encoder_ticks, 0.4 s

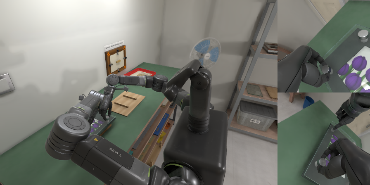R joints 100 34 -81 80 117 -75 -50, 535 -88 78, 0 0 -100, -7 100 0, 9, tips 16 30 125, 15 64 125, 6 43 64, -10 41 58, -21 40 52. L joints 124 11 -115 84 95 -105 143, 533 113 77, 0 0 -100, -19 -98 0, 9, tips 15 -29 124, 16 -63 125, 7 -44 66, -9 -41 58, -21 -41 53. Torso joints 197. Base. Camera 43 441 652, 41 -76 -50, -88 -48 1
3185,2435,1126,2955,3384,1193,1484,9,16,30,125,15,64,125,6,43,64,-10,41,58,-21,40,52,3454,2176,744,3003,3131,852,3671,9,15,-29,124,16,-63,125,7,-44,66,-9,-41,58,-21,-41,53,197,0,0,2048

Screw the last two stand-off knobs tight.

3257,2513,1025,3142,3191,1389,1980,0,17,45,120,17,51,121,6,44,63,-11,43,55,-21,41,52,3478,2279,757,3183,2976,1001,3421,0,16,-37,123,17,-55,123,7,-44,63,-10,-42,56,-21,-41,51,199,0,0,2048
